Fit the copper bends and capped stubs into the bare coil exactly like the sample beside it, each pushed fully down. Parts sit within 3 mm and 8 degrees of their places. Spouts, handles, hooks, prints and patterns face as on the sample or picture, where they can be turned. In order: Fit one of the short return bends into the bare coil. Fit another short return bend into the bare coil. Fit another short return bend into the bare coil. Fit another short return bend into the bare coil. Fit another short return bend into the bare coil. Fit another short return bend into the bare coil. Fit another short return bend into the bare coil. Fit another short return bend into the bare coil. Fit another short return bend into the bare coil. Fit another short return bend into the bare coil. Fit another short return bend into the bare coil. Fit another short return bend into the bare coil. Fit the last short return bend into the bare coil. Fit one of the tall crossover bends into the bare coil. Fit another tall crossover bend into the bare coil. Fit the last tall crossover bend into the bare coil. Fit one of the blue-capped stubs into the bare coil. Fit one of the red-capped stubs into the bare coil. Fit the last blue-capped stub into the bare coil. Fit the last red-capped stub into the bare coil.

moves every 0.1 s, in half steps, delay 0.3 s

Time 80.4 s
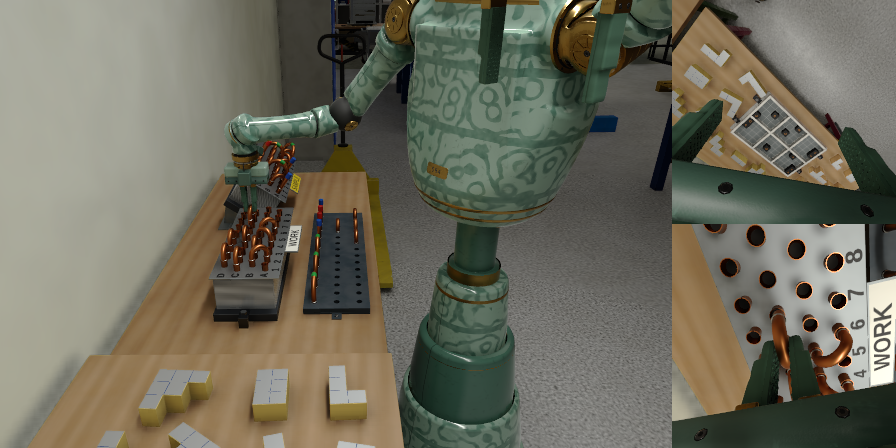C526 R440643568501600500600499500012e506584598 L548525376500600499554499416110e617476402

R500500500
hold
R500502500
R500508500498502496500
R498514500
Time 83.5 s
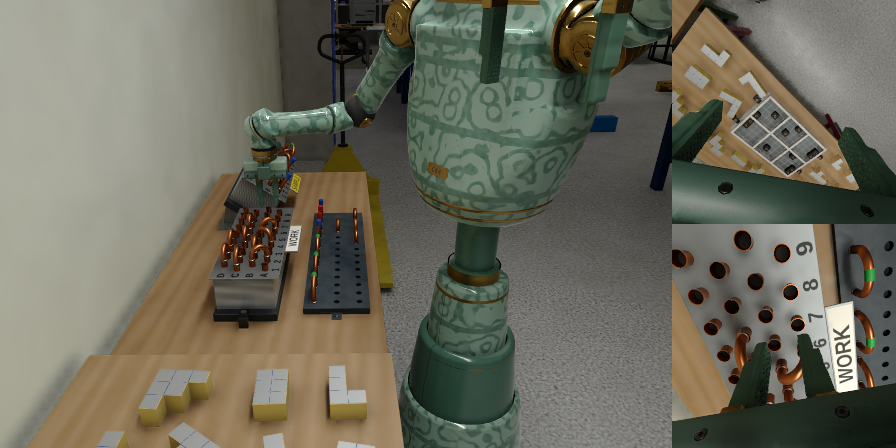C526 R455641574501600500600499499027e518584608 L548525376500600499554500416110e617476402

R590528538e589490525
R588530537e587486517
R586534537e587484511
R584538537502500500500e584482505
R582544535e578482501
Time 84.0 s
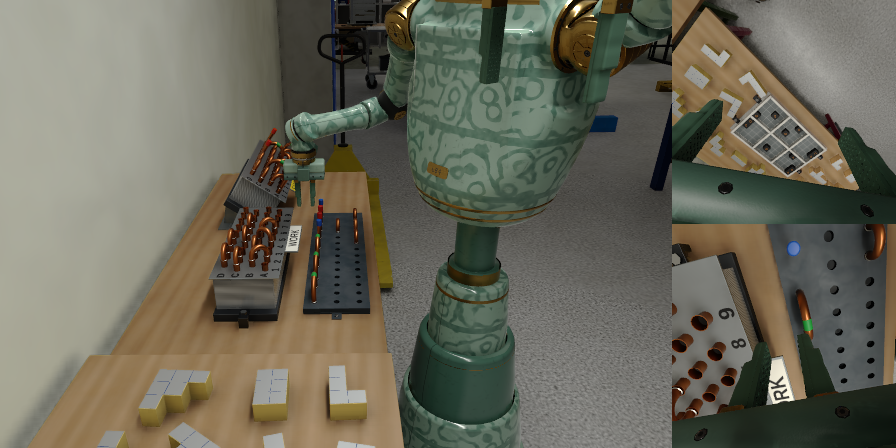C526 R480647584501600499600499499027e542582618 L548525376500600499554500416110e617476402

R580550533e572484494
R572554530
R561556526
R547554519
R531544512
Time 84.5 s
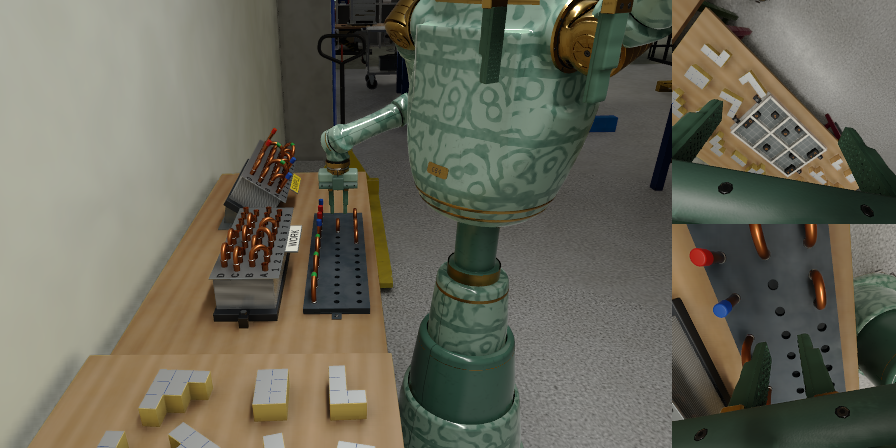C526 R503658594501600500600499499027e565577619 L548525376500600499554500416110e617476402

R514524507500500502500
R504508502
hold
hold
R500516500500500500496
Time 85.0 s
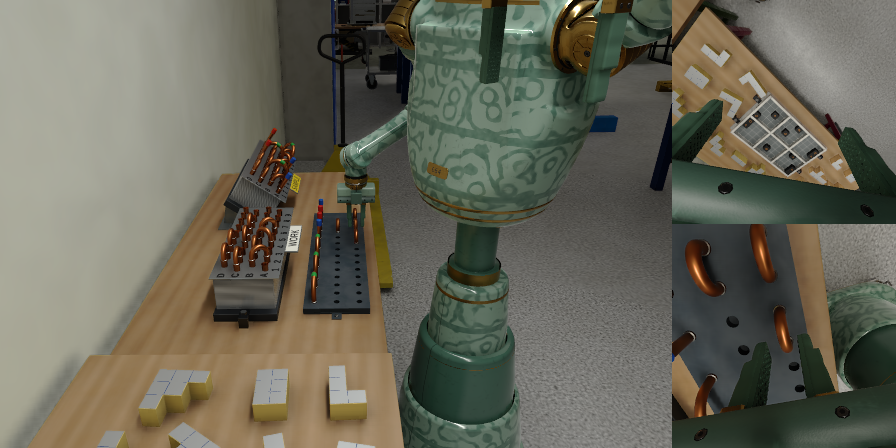C526 R514670599500600500600500499027e571577617 L548525376500600499554500416110e617476402

R500532500500498498492
R498532500
R498522500e497514486
Re503508488
R502502500
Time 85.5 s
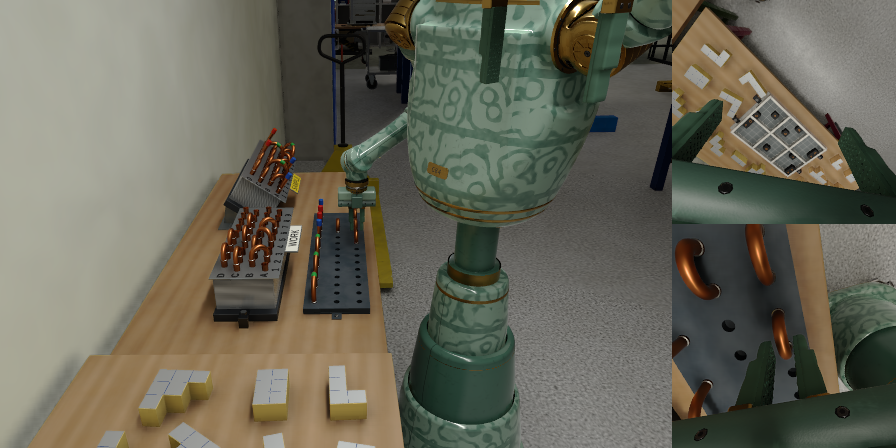C526 R514674599501600500600499500019e570578616 L548525376500600499554500416110e617476402

hold
R500500500500500500481
hold
hold
hold
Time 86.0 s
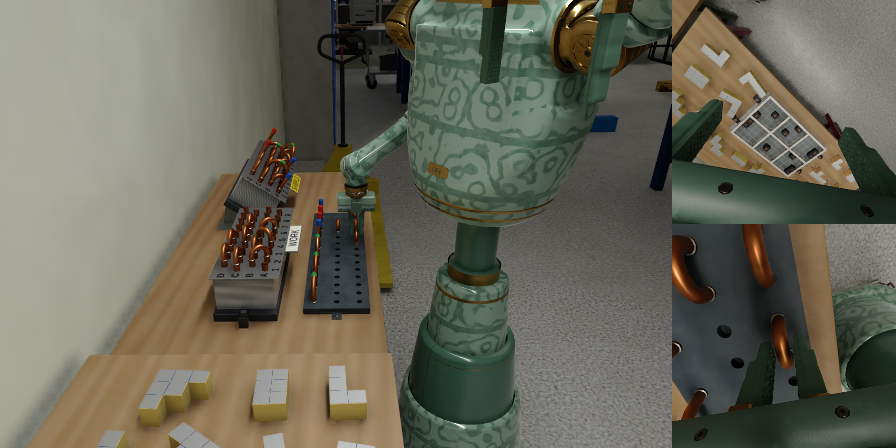C526 R514677599501600500600499500019e570580614 L548525376500600499554500416110e617476402

R500496500
R500476500
R498454500500498500500
R484440495500486500500
R469434488500472500500
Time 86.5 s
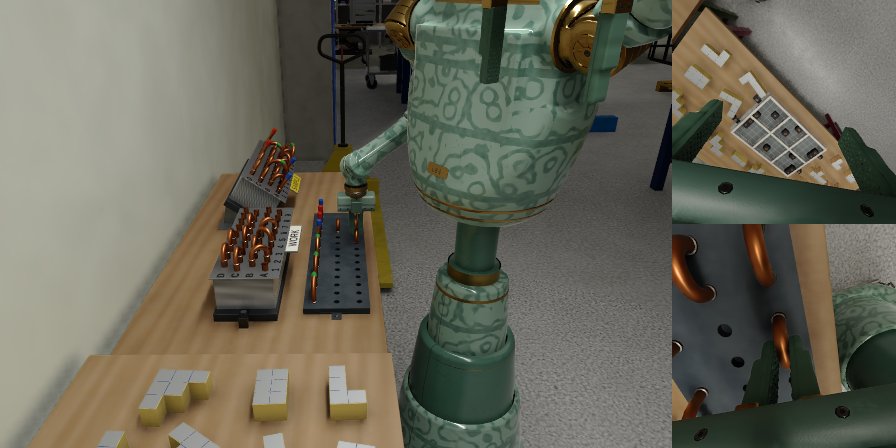C526 R514676599501600500600499500012e570580614 L548525376500600499554500416110e617476402

R453432481500466500500
R439432476500464500500e446486533
R429438474500464500500e432494526
R424444471500464500500e419498521
R420452467498466500500e411498515
